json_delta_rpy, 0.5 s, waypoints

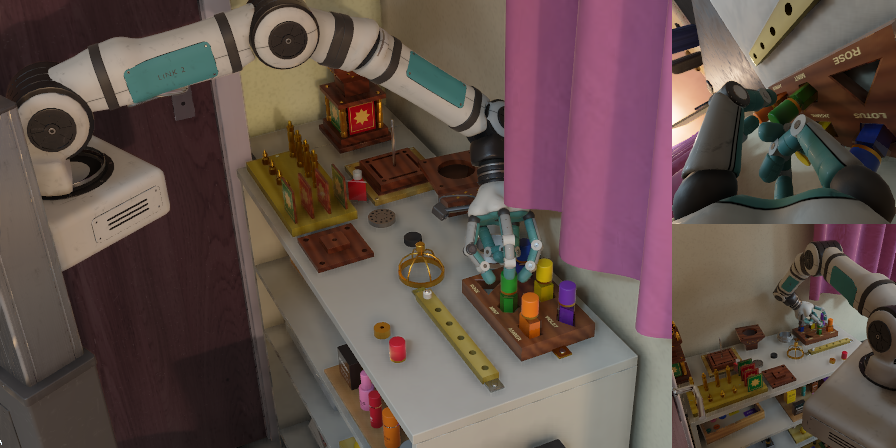R 524 -471 86, -51 -51 -70, 83 -51 -23, 30, tips 0 -27 147, -22 7 87, -9 -14 111, -15 20 148, -39 -13 146. Base. Camera -594 -1286 1115, 57 61 -55, 69 -72 -8

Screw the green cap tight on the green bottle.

{"arm": {"position": {"x": -2.4, "y": -0.4, "z": 0.7}, "rotation": {"roll": -1.7, "pitch": 0.7, "yaw": 14.4}, "grip": 0.20, "thumb": {"thumb_x": 0.0, "thumb_y": 0.6, "thumb_z": 0.0}, "index": {"index_x": 1.4, "index_y": -0.8, "index_z": 6.2}, "middle": {"middle_x": -2.1, "middle_y": -2.3, "middle_z": -6.6}, "ring": {"ring_x": -0.6, "ring_y": 0.0, "ring_z": 0.0}, "little": {"little_x": 0.1, "little_y": 0.0, "little_z": -0.1}}}
